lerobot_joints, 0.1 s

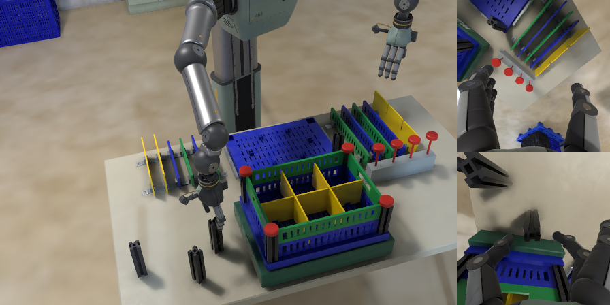R joints 89 46 -127 39 -63 28 -84, 585 -593 160, 0 0 -100, -99 10 0, 66, tips 0 -43 145, 23 102 129, 0 40 146, -23 102 129. L joints 127 26 -127 92 -71 31 80, 578 198 399, 0 2 -100, -34 94 2, 126, tips 0 76 145, 23 -74 147, 0 -74 147, -23 -74 147. Torso joints 870. Base. Camera 1506 -1102 1314, -64 41 -65, 58 82 -6
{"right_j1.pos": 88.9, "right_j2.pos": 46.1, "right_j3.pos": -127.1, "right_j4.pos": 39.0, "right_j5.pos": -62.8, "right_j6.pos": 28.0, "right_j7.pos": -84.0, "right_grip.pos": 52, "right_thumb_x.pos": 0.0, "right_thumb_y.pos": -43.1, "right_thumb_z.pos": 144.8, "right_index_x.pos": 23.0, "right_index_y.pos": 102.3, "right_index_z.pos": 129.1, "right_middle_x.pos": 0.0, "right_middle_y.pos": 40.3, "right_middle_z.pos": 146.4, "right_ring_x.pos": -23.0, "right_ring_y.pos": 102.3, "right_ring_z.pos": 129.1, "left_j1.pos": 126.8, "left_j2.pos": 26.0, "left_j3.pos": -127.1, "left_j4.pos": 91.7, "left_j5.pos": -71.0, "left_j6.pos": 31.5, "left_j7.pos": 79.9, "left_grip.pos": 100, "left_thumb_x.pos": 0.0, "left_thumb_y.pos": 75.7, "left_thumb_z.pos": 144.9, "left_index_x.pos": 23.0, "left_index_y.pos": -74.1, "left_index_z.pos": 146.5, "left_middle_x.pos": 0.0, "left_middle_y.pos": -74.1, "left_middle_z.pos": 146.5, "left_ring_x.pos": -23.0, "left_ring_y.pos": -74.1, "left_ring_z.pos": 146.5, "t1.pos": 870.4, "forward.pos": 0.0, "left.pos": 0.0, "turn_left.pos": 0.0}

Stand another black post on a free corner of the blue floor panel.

{"right_j1.pos": 85.1, "right_j2.pos": 44.0, "right_j3.pos": -127.4, "right_j4.pos": 34.6, "right_j5.pos": -60.1, "right_j6.pos": 30.8, "right_j7.pos": -83.9, "right_grip.pos": 37, "right_thumb_x.pos": 0.0, "right_thumb_y.pos": -32.1, "right_thumb_z.pos": 144.8, "right_index_x.pos": 23.0, "right_index_y.pos": 102.4, "right_index_z.pos": 129.1, "right_middle_x.pos": 0.0, "right_middle_y.pos": 29.3, "right_middle_z.pos": 146.4, "right_ring_x.pos": -23.0, "right_ring_y.pos": 102.4, "right_ring_z.pos": 129.1, "left_j1.pos": 126.8, "left_j2.pos": 26.0, "left_j3.pos": -127.1, "left_j4.pos": 91.7, "left_j5.pos": -71.0, "left_j6.pos": 31.5, "left_j7.pos": 79.9, "left_grip.pos": 100, "left_thumb_x.pos": 0.0, "left_thumb_y.pos": 75.7, "left_thumb_z.pos": 144.9, "left_index_x.pos": 23.0, "left_index_y.pos": -74.1, "left_index_z.pos": 146.5, "left_middle_x.pos": 0.0, "left_middle_y.pos": -74.1, "left_middle_z.pos": 146.5, "left_ring_x.pos": -23.0, "left_ring_y.pos": -74.1, "left_ring_z.pos": 146.5, "t1.pos": 870.4, "forward.pos": 0.0, "left.pos": 0.1, "turn_left.pos": 0.0}
